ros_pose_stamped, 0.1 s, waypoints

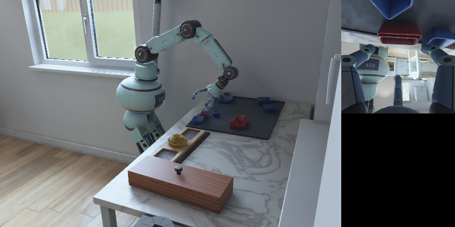R 407 -141 92, -64 -14 -75, -16 -94 31, 105, tips 0 -62 147, 53 31 147, -50 29 147. Base. Camera 993 -1750 700, -41 84 -36, 90 43 -4
pose: {position: {x: 0.4072, y: -0.1413, z: 0.0917}, orientation: {x: 0.927, y: -0.130, z: -0.329, w: 0.122}}
gripper: {position: 0.1050}
thumb: {thumb_x: 0.0000, thumb_y: -0.0619, thumb_z: 0.1466}
index: {index_x: 0.0531, index_y: 0.0311, index_z: 0.1467}
middle: {middle_x: -0.0502, middle_y: 0.0292, middle_z: 0.1468}
base: {forward: 0.0000, left: 0.0000, turn_left: 0.000}

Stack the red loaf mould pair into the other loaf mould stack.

pose: {position: {x: 0.4095, y: -0.1365, z: 0.0979}, orientation: {x: 0.957, y: -0.081, z: -0.264, w: 0.084}}
gripper: {position: 0.1043}
thumb: {thumb_x: 0.0000, thumb_y: -0.0601, thumb_z: 0.1466}
index: {index_x: 0.0524, index_y: 0.0299, index_z: 0.1469}
middle: {middle_x: -0.0508, middle_y: 0.0293, middle_z: 0.1464}
base: {forward: 0.0003, left: -0.0003, turn_left: 0.000}
